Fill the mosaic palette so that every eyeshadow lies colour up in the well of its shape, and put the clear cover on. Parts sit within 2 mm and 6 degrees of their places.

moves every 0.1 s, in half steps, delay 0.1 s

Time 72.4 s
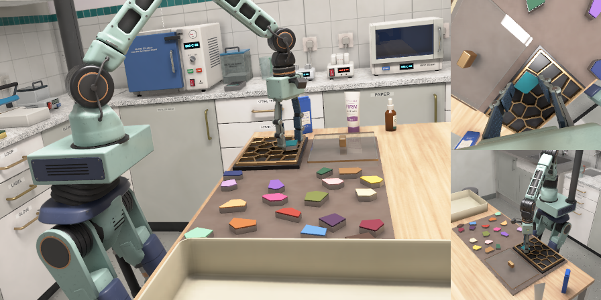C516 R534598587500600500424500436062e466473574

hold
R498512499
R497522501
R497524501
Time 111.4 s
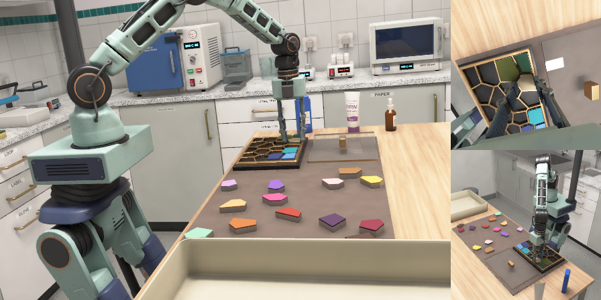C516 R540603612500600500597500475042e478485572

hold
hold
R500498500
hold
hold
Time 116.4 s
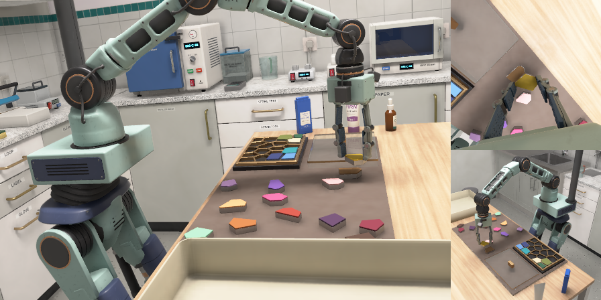C516 R564595537500600500574500432053e483488540

R449500605500508500500
R449500605500508500500
R451500606502510501500
R451500606502510501500
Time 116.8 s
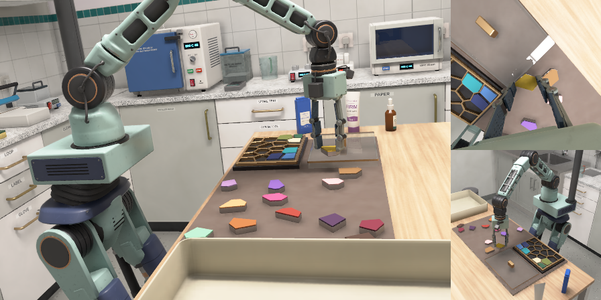C516 R553595560500600500569499428053e477479551

R451500606502508501500
R450498608502508501500
R449500605500508500500
R451502606500508500500
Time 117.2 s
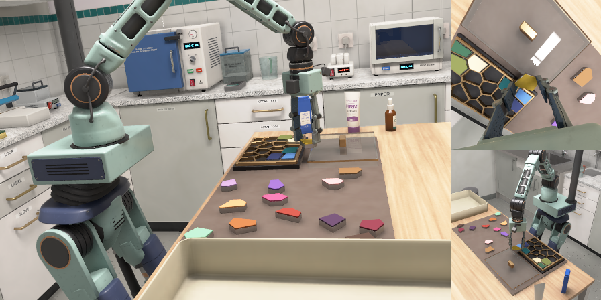C516 R543595583500600500564500423053e472475562

R449504605502508501500
R456506595502508501500
R461510582502506501500
R470510564502504501500
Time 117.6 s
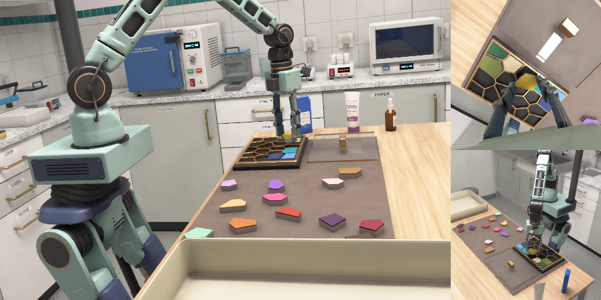C516 R533596604500600500559500419053e469475572

R480510544502504501500
R490508524
R494506513
hold
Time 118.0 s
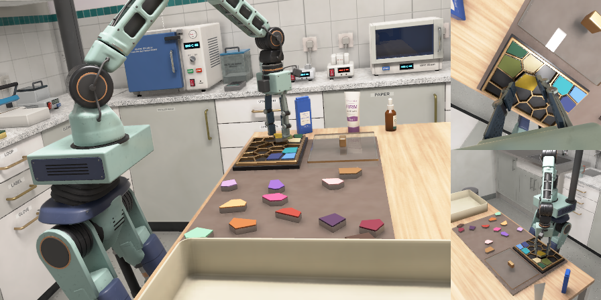C516 R529598613500600500557500418053e468476575

hold
hold
hold
R500510500
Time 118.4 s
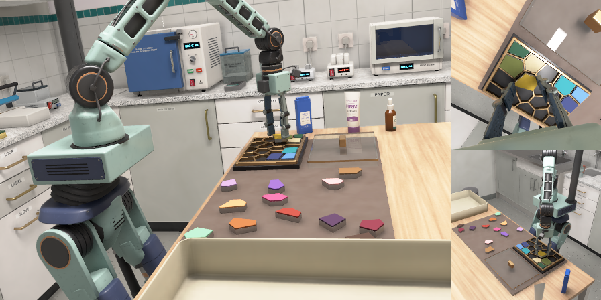C516 R528598613500600500557500418053e468476575

R502520501
R502522501
R502518501
R500512500
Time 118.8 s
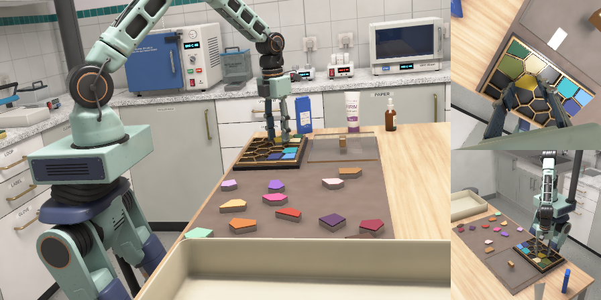C516 R528602613500600500557501418053e470478576

R502508501498500499508
hold
R500500500
hold
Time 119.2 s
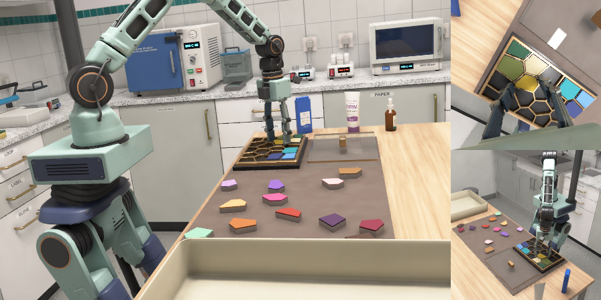C516 R529603613500600500557500418062e470478577

hold
hold
R500488500
R499476497
R499472486
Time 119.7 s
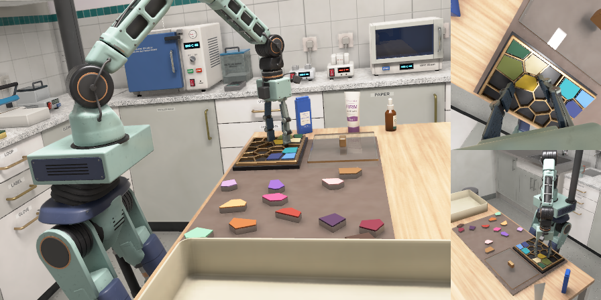C516 R529601613500600500557500418062e469477576

R503478469
R506484445500498500500
R504490420
R506492398500498500500
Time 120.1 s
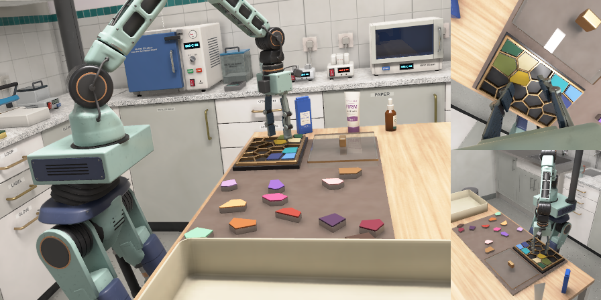C516 R529597605500600500558500419062e467473570

R508496385
R507498382500498500500
R507500382
R506500379499498502500
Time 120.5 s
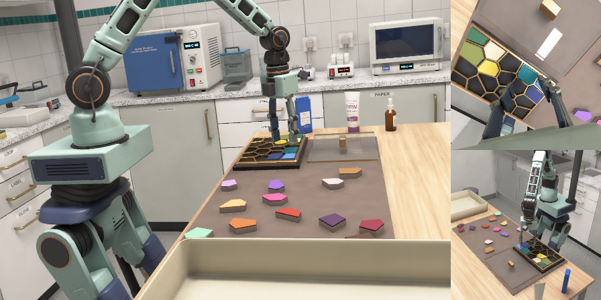C516 R531596580501600500559500419062e466469557

R508500380499496502500
R508500380
R507500382498498499500
R507500382498498499500
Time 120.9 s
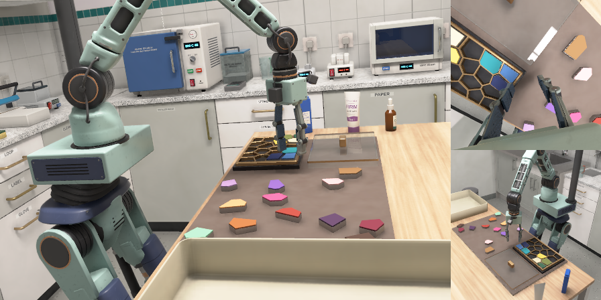C516 R532596554500600501561501421062e466468545

R508500380
R508500380500498500500
R508500380
R507500382499498502500
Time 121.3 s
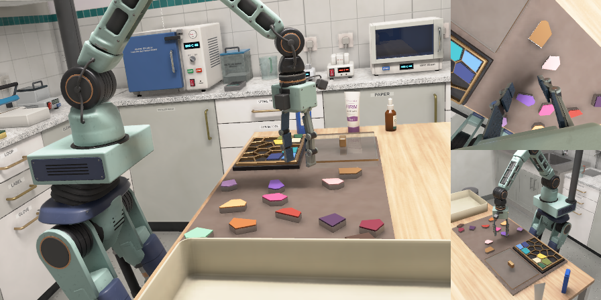C516 R534596529500600501562500422062e466470533

R506500384497498501500
R507500382498498499500
R508500380498498499500
R507502382500498500500
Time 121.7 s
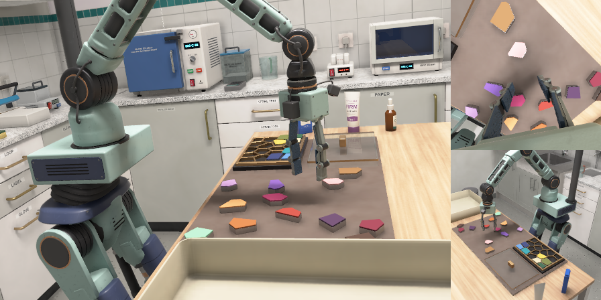C516 R535596503500600501563500423062e467475521

R508504385
R505508393498498499500
R506512410
R504514432498498499500
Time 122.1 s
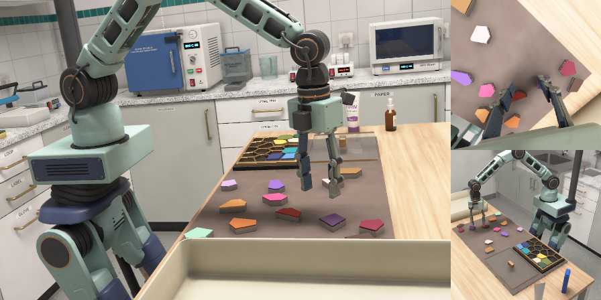C516 R537597479500600501565501424062e468483510

R502514452
R502510471
R502504485
R500502496
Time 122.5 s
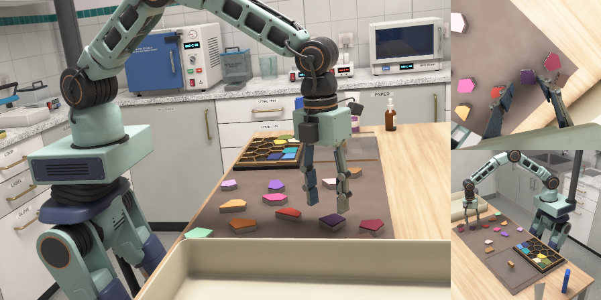C516 R537600470500600501565500424062e469487506

hold
R500500500
hold
R500502500
R500514500
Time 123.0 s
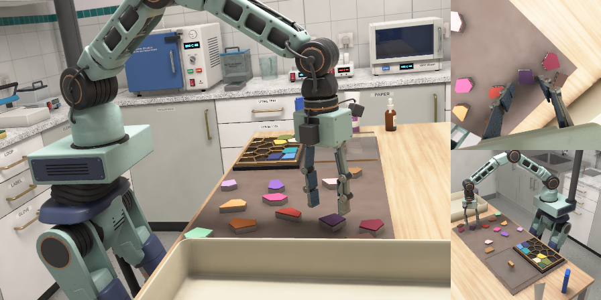C516 R537600470500600500565500424062e469487506

R503526499
R503526499e512514503
R501522498
R499516502
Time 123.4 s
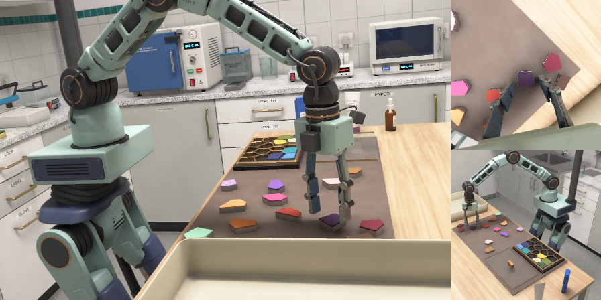C516 R538604469500600500565500424062e471490506

R500510500500502500479
hold
R500498500500500500500
hold
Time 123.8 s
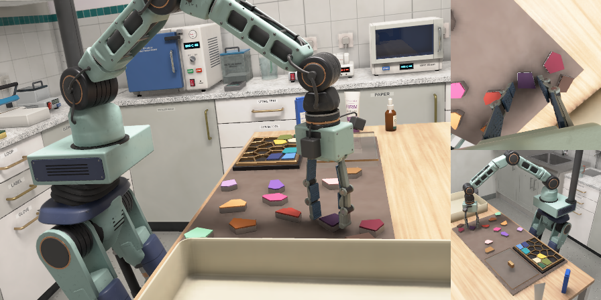C516 R538606469500600500564500424049e472490506

hold
hold
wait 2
R500480500
R501462503
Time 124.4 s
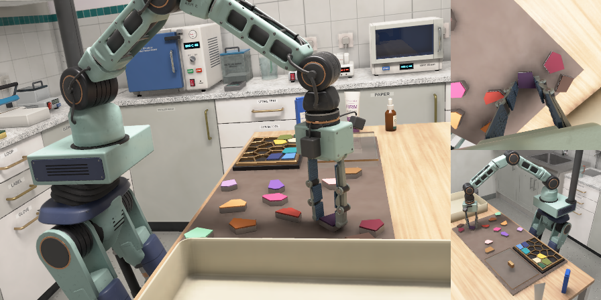C516 R538606469500600500565500424043e471489506

R496452514500496500500
R489458529500492500500
R482468552500488500500
R475480574499484502500
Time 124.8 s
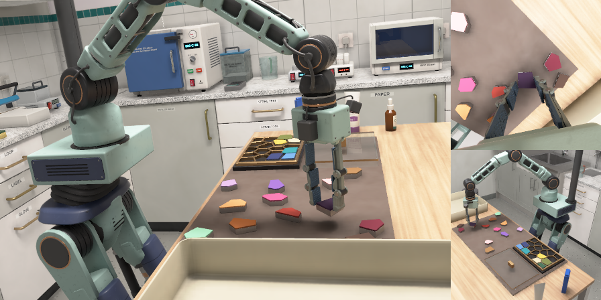C516 R536596474501600500568500426043e467481510

R469490592499478502500
R467494604502474501500
R463498609502474501500
R463500609502474501500
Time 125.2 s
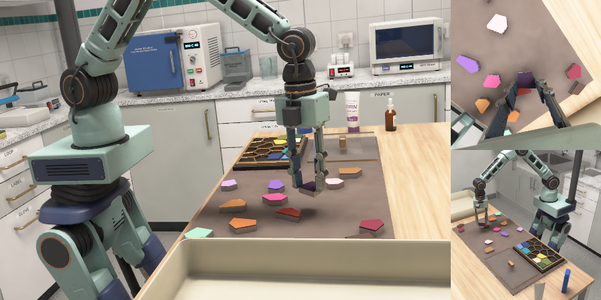C516 R529594494501600500579499439043e461471520

R463500609501474503500
R462500611501474503500
R462500611500474500500
R463500609500474500500
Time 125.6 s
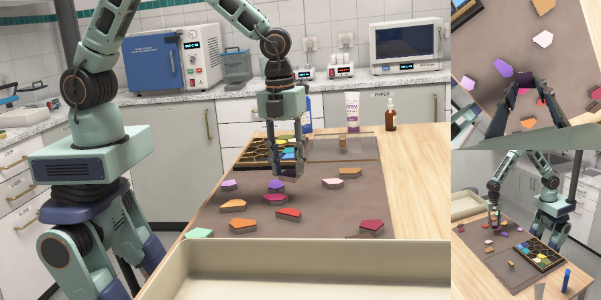C516 R521594518500600500590500455043e456464530

R464500607502474501500
R464500612502472501500
R462500611502474501500
R463500609502474501500
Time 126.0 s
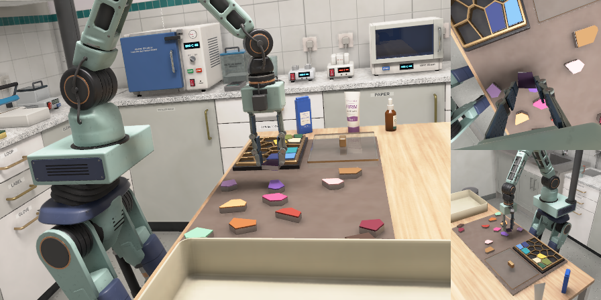C516 R513594542501600499597499474043e452460538

R463502609502474501500
R464504607500474500500
R468506598500476500500
R471510585502480501500
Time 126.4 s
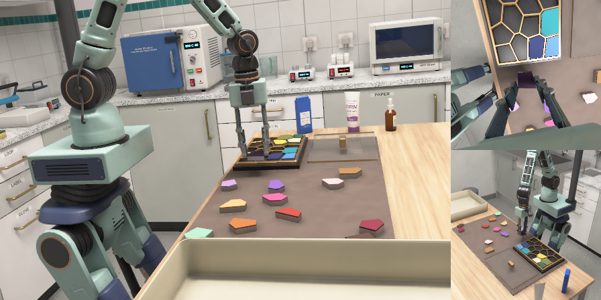C516 R505595565501600499600499493043e450458547

R479512565502484501500
R484512544502490501500
R490508527502494501500
R495504516
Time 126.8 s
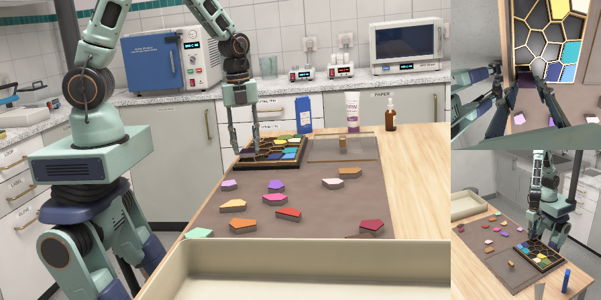C516 R501597577500600500600500504043e452459550

hold
hold
hold
hold
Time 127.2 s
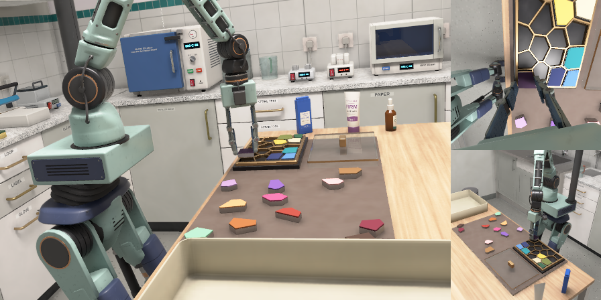C516 R501597579500600500600500504043e452459551

R498512499
R498522499
R498522499500498500500
R500516500
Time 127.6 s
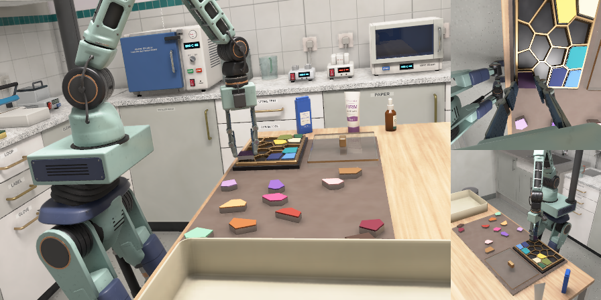C516 R501600578500600500600500504043e455461551

R500512500
R500508500500500500510
R500502500500500500508
hold
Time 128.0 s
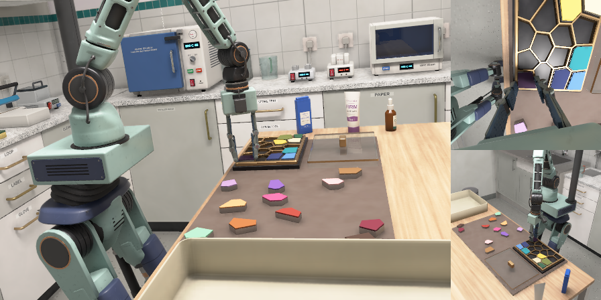C516 R500603578500600500600500505050e456461551

hold
hold
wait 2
R500488500
R499476497
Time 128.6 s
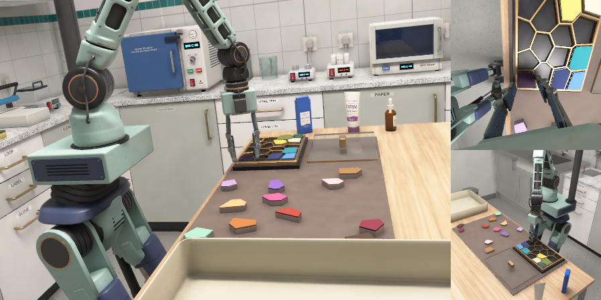C516 R500602578500600500600500505052e455461551

R498474487500498500500
R496478472500496500525
R493484446500490500500
R488488424500486500500
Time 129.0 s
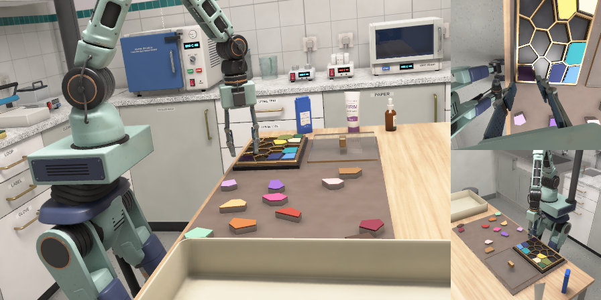C516 R500597572500600500600500509059e450458547

R485494406500484500500
R484496396500482500500
R484498389497480501500
R483500386497480501500
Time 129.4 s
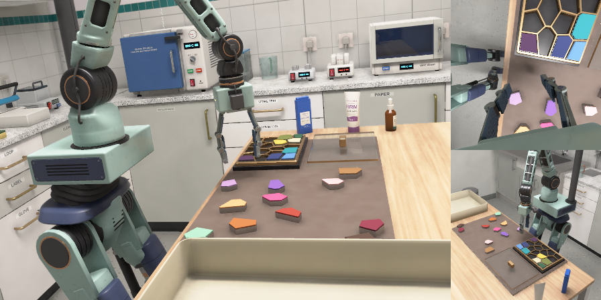C516 R496596550500600500597499522077e444456538

R483500391499480502500
R482500388499480502500
R482502388498480499500
R482506392498480499500
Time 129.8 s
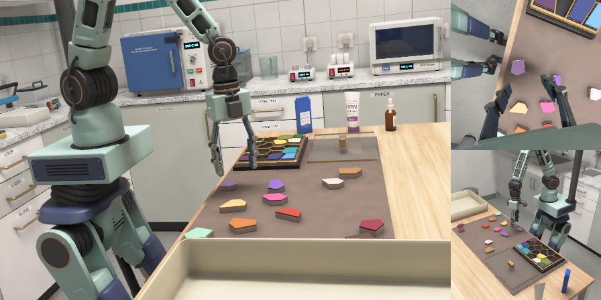C516 R493596526500600501593499536077e439456529

R485508402497482501500
R487512414497484501500
R492512434497488501500
R493512454497492501500
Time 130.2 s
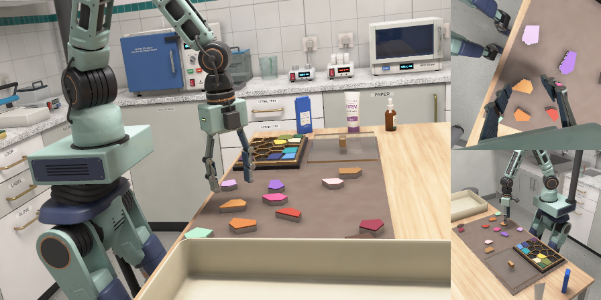C516 R490598508500600501588500547077e438458520

R495508474498494499500
R498506487
hold
R501502498
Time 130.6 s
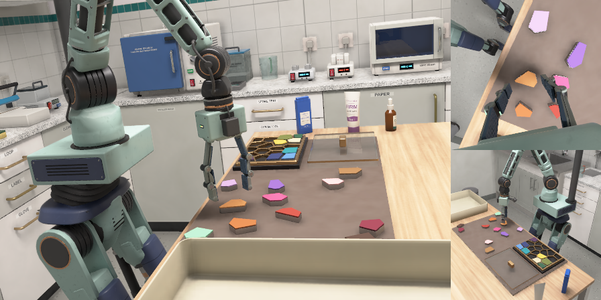C516 R489600504501600500587499550077e438459518

hold
hold
R499512502
R499524502
R499526502
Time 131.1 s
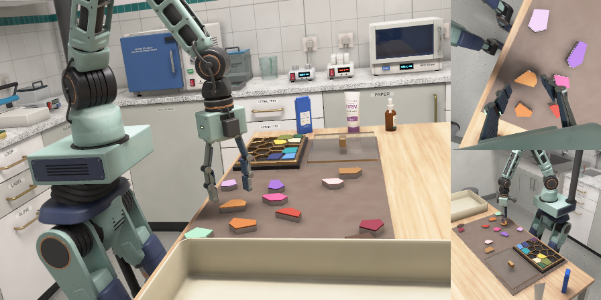C516 R489601504501600500587500549077e440460517

R499522502
R498514499
R500510500500500500480
R500504500
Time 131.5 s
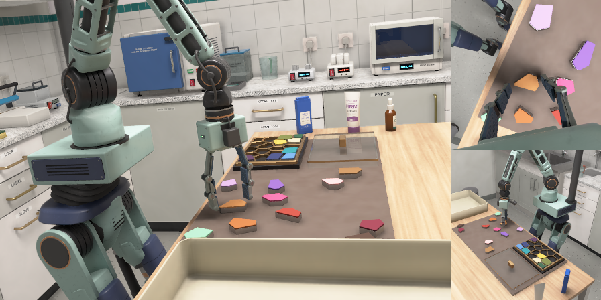C516 R489606504501600500587500549077e442461515

R500498500
hold
hold
hold
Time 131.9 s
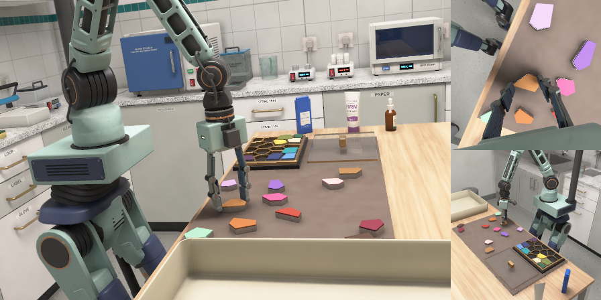C516 R489606504501600500587500549059e442461515

hold
hold
R500482500
R501462503500502500500
R505454515500510500500
